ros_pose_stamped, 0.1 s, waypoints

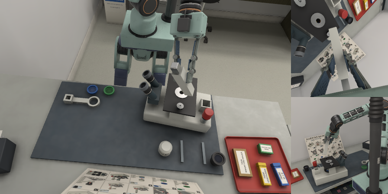R 460 166 317, 69 4 -72, 33 87 36, 28. Base. Camera 862 56 767, -56 -1 -83, -9 99 5
pose: {position: {x: 0.4599, y: 0.1660, z: 0.3169}, orientation: {x: 0.227, y: 0.899, z: 0.111, w: 0.358}}
gripper: {position: 0.0284}
base: {forward: 0.0000, left: 0.0000, turn_left: 0.000}

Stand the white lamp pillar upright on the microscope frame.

pose: {position: {x: 0.4394, y: 0.2178, z: 0.3189}, orientation: {x: 0.157, y: 0.895, z: 0.066, w: 0.413}}
gripper: {position: 0.0147}
base: {forward: 0.0004, left: 0.0000, turn_left: 0.000}
